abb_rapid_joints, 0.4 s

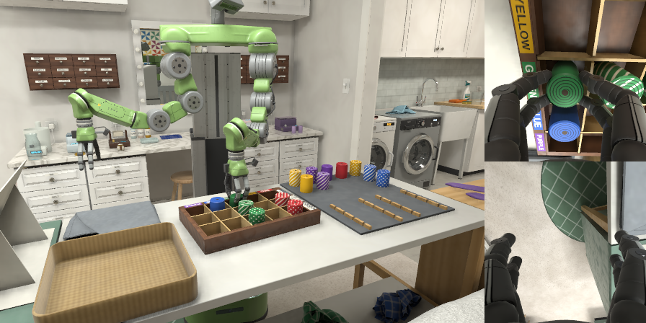R joints 74 -20 73 62 112 156 38, 178 -558 176, 0 0 -100, 100 1 0, 126, tips 18 -74 147, 18 74 147, -18 74 147, -18 -74 147. L joints -28 2 29 76 126 140 -11, 446 9 75, 0 0 -100, 96 26 0, 33, tips 19 24 146, 18 -25 146, -18 -26 146, -18 25 146. Torso joints 767. Base. Camera 1569 -197 535, -94 19 -27, 20 98 -1
T_ROB_R: MoveAbsJ [73.6,-20.5,73.2,62.3,112.3,156.3,38.1], vmax, fine, tool0;
T_ROB_R: g_MoveTo 126.1;
T_ROB_R: Set_thumb [18.4,-73.9,146.7];
T_ROB_R: Set_index [18.4,73.7,146.7];
T_ROB_R: Set_middle [-18.4,73.7,146.7];
T_ROB_R: Set_ring [-18.4,-73.7,146.7];
T_ROB_L: MoveAbsJ [-27.9,2.2,29.4,76.5,126.0,139.9,-10.7], vmax, fine, tool0;
T_ROB_L: g_MoveTo 33.2;
T_ROB_L: Set_thumb [18.6,24.4,145.9];
T_ROB_L: Set_index [18.4,-24.8,145.9];
T_ROB_L: Set_middle [-18.4,-25.7,146.1];
T_ROB_L: Set_ring [-18.4,25.3,145.9];
Set_torso [767.2];
Set_base [0.0,0.0,0.0];

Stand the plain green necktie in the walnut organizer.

T_ROB_R: Set_thumb [18.4,-73.8,146.7];
T_ROB_R: Set_index [18.4,73.6,146.7];
T_ROB_R: Set_middle [-18.4,73.6,146.7];
T_ROB_R: Set_ring [-18.4,-73.6,146.7];
T_ROB_L: MoveAbsJ [-27.9,2.2,29.0,76.6,126.5,139.3,-10.3], vmax, fine, tool0;
T_ROB_L: g_MoveTo 36.7;
T_ROB_L: Set_thumb [18.5,27.1,146.0];
T_ROB_L: Set_index [18.4,-26.5,145.9];
T_ROB_L: Set_middle [-18.4,-27.3,146.2];
T_ROB_L: Set_ring [-18.4,27.9,145.9];
